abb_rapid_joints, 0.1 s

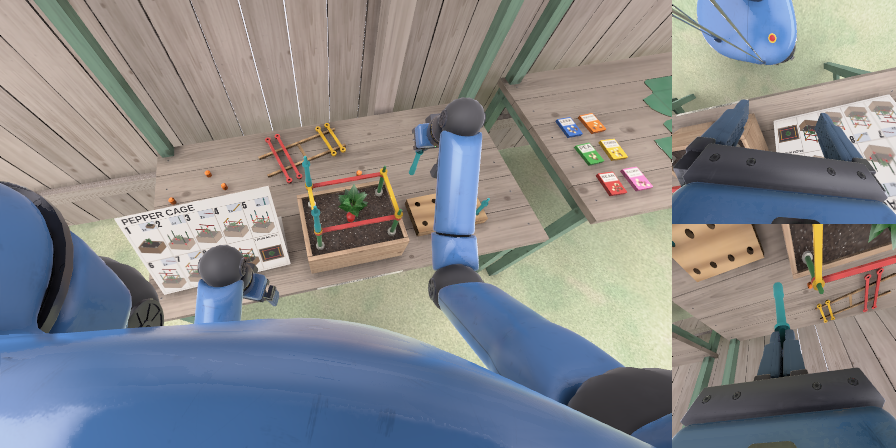R joints -9 26 98 4 -95 -7, 653 -106 1052, 47 14 -87, -30 96 -1, 7. L joints 10 -35 143 0 -108 -10, 212 238 935, 0 0 -100, 0 100 0, 94. Torso joints 748. Base. Camera 91 12 1653, 43 9 -90, 19 -98 0
T_ROB_R: MoveAbsJ [-9.5,25.6,98.2,3.5,-94.6,-6.6], vmax, fine, tool0;
T_ROB_R: g_MoveTo 7.4;
T_ROB_L: MoveAbsJ [9.6,-35.4,143.4,0.0,-108.1,-9.6], vmax, fine, tool0;
T_ROB_L: g_MoveTo 94.0;
Set_torso [748.1];
Set_base [0.0,0.0,0.0];

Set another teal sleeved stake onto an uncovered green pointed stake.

T_ROB_R: MoveAbsJ [-13.5,28.7,98.5,3.5,-98.0,-5.2], vmax, fine, tool0;
T_ROB_R: g_MoveTo 0.2;
Set_base [-0.1,0.0,0.0];
